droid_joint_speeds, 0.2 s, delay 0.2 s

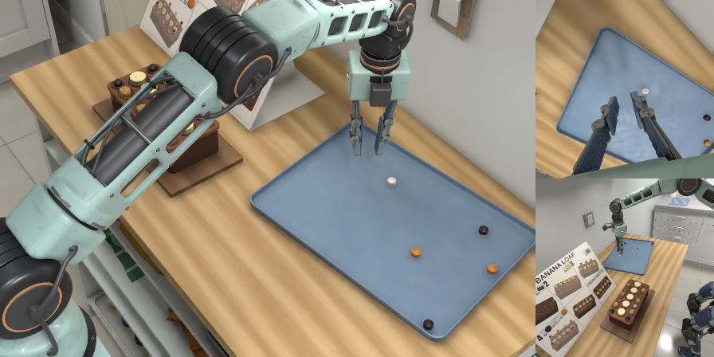R joints -2 58 12 55 -11 67 -42, 683 92 94, 0 1 -100, 82 -58 0, 26. Torso joints 401. Base. Camera -61 -625 1066, 41 56 -72, 81 -59 0

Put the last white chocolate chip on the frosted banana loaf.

[0.04, 0.22, -0.03, -0.29, 0.02, 0.06, 0.03, 0.81, 0.000, 0.000, 0.000, 0.00]
